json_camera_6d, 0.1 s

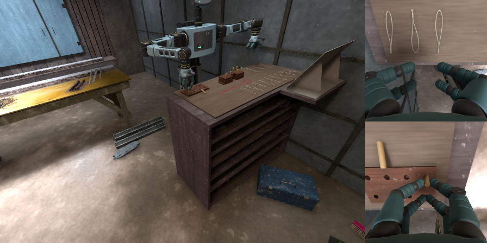R 32 -234 1142, 9 82 57, -83 37 -41, 6, tips 18 -10 131, 19 13 132, -19 6 131, -19 -6 131. L 606 -599 1436, 8 82 57, -83 37 -41, 34, tips 19 25 109, 19 -25 110, -19 -25 110, -19 25 110. Base. Camera 1403, -8 -82 -57
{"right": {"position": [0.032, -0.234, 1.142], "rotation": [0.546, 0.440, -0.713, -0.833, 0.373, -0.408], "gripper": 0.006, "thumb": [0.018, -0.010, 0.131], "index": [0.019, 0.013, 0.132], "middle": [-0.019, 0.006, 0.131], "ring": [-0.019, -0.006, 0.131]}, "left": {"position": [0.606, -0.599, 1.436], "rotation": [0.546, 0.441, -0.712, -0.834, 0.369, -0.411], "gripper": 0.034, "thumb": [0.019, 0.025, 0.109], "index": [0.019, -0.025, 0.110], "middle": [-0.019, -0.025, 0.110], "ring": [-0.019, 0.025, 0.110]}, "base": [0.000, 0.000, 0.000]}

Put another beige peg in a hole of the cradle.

{"right": {"position": [0.032, -0.234, 1.142], "rotation": [0.546, 0.440, -0.713, -0.833, 0.373, -0.409], "gripper": 0.000, "thumb": [0.018, 0.002, 0.126], "index": [0.019, -0.006, 0.123], "middle": [-0.019, -0.007, 0.123], "ring": [-0.019, 0.007, 0.123]}, "left": {"position": [0.606, -0.599, 1.436], "rotation": [0.546, 0.441, -0.712, -0.834, 0.368, -0.411], "gripper": 0.034, "thumb": [0.019, 0.025, 0.110], "index": [0.019, -0.025, 0.110], "middle": [-0.019, -0.025, 0.110], "ring": [-0.019, 0.025, 0.110]}, "base": [0.000, 0.000, 0.000]}
